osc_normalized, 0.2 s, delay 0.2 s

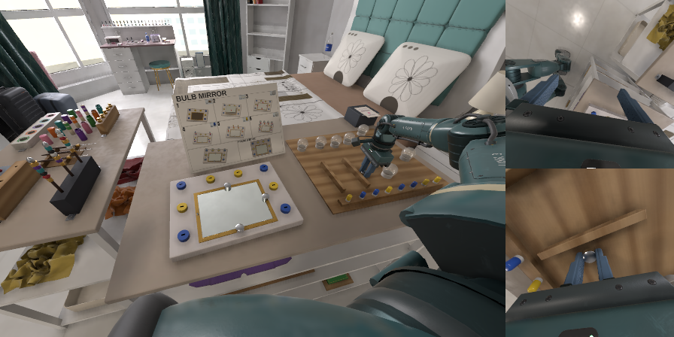R 403 -674 821, 2 0 -100, 93 -37 2, 23. L 311 322 1086, 1 0 -100, 100 7 1, 110. Base. Head -26 42. Camera 104 -37 1332, 67 -33 -67, -44 -90 0

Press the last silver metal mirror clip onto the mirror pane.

[0.020, 0.157, 0.199, 0.010, -0.009, 0.015, 0.83, 0.000, 0.000, 0.000, 0.000, 0.000, 0.000, -1.00, 0.000, 0.000, 0.000, 0.000, 0.000]
